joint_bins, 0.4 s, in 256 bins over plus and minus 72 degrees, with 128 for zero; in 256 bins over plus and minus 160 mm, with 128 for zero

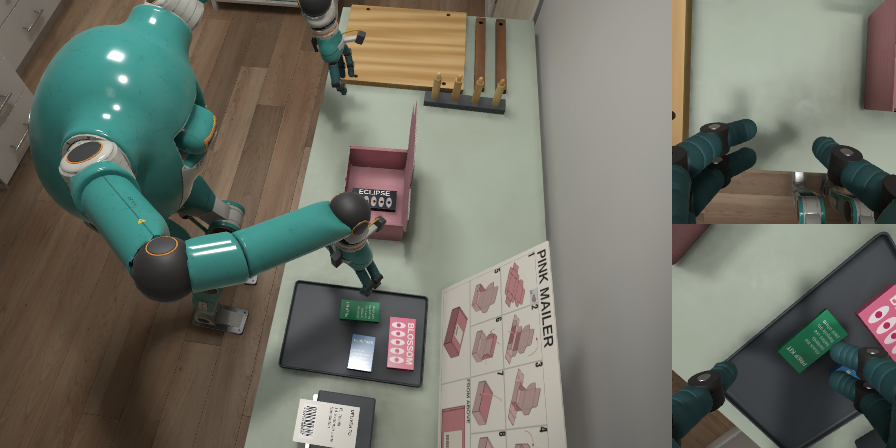R joints 122 73 -104 94 -72 73 -102, 542 -269 126, 2 2 -100, 80 -60 1, 67, tips 0 -43 146, 12 41 147, -12 41 147. L joints 141 83 -116 128 -87 64 -21, 455 231 161, 26 0 -97, 0 -100 0, 40, tips 0 29 145, 12 -28 147, -12 -28 146. Torso joints 422. Base. Camera 608 -721 1095, -10 50 -86, 99 15 -3

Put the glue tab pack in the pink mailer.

121 136 131 109 129 133 54 136 128 128 128 128 128 128 128 128 128 128 128 128 128 128 128 128 81 128 128 128 128 128 128 128 128 128 129 128 128 128
